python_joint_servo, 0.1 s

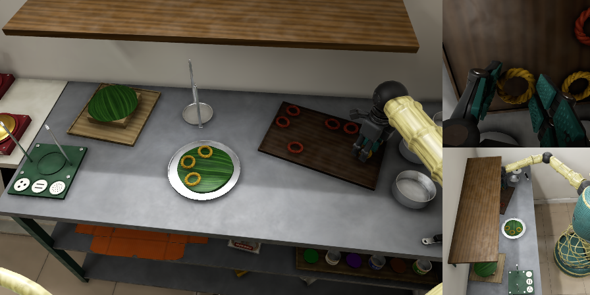R joints 100 57 75 76 -83 -84 -30, 846 -533 59, 1 1 -100, 73 -68 0, 49. Torso joints 518. Base. Camera 106 -189 958, 61 10 -78, 12 -99 -4
arm.servo_j([1.746, 1.003, 1.305, 1.323, -1.448, -1.470, -0.522])
arm.gripper.move(0.049)
torso.move(0.518)
base.move(0.000, 0.000, 0.000)

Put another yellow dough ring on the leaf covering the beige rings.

arm.servo_j([1.760, 0.994, 1.301, 1.380, -1.446, -1.473, -0.458])
arm.gripper.move(0.048)
torso.move(0.517)
